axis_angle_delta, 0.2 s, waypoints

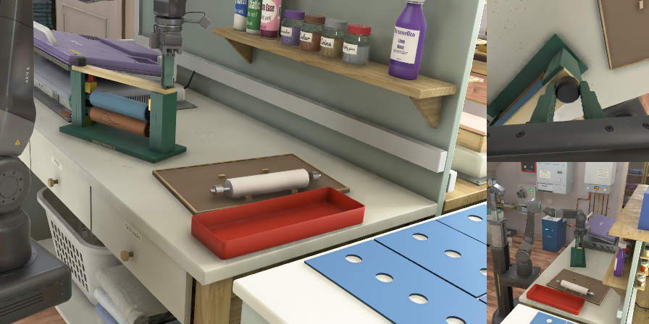R 526 17 204, 0 0 -100, -49 -87 0, 31. Camera -444 -1162 570, 69 64 -35, 70 -71 7

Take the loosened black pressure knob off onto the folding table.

position: 0.1 -0.1 0.1; rotation: 0.00 0.00 1.00 21.2; gripper: 0.0
